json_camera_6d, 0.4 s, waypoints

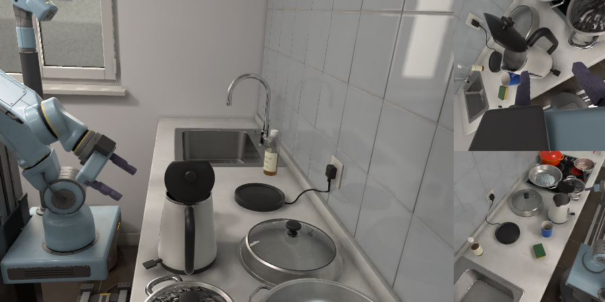R -218 46 818, 78 56 28, -25 69 -67, 63. Base. Camera 633, 5 -93 -36
{"arm": {"position": [-0.218, 0.046, 0.818], "rotation": [0.574, -0.454, -0.682, -0.252, 0.694, -0.674], "gripper": 0.063}, "base": [0.000, 0.000, 0.000]}

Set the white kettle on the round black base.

{"arm": {"position": [-0.212, 0.069, 0.816], "rotation": [0.523, -0.459, -0.718, -0.260, 0.716, -0.648], "gripper": 0.063}, "base": [0.000, 0.000, 0.000]}
